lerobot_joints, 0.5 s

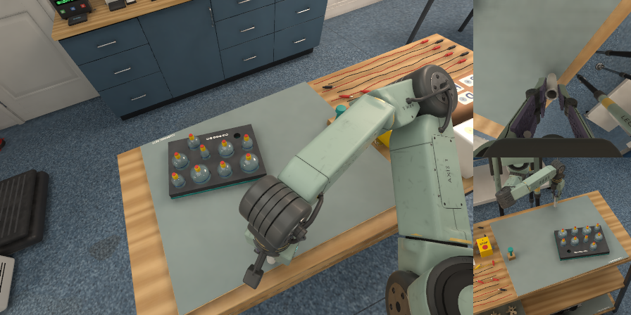R joints 26 109 -61 139 -55 94 -16, 394 207 100, 0 0 -100, -71 -71 0, 20. Torso joints 571. Base. Camera 296 251 624, 57 -5 -82, -25 -96 -11
{"j1.pos": 26.2, "j2.pos": 108.9, "j3.pos": -60.5, "j4.pos": 138.6, "j5.pos": -55.4, "j6.pos": 93.8, "j7.pos": -16.3, "grip.pos": 16, "t1.pos": 571.1, "forward.pos": 0.0, "left.pos": 0.0, "turn_left.pos": 0.0}

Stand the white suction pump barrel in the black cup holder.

{"j1.pos": 28.6, "j2.pos": 108.3, "j3.pos": -58.1, "j4.pos": 126.6, "j5.pos": -55.5, "j6.pos": 102.6, "j7.pos": -27.7, "grip.pos": 0, "t1.pos": 571.1, "forward.pos": -0.2, "left.pos": -0.3, "turn_left.pos": 0.0}
